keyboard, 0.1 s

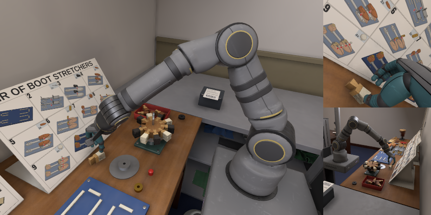R -192 427 419, 0 100 0, -77 0 64, 29, tips 13 19 105, 20 60 105, 5 60 106. Base. Camera 486, 3 53 85, 100 -6 0

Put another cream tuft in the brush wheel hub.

> f8
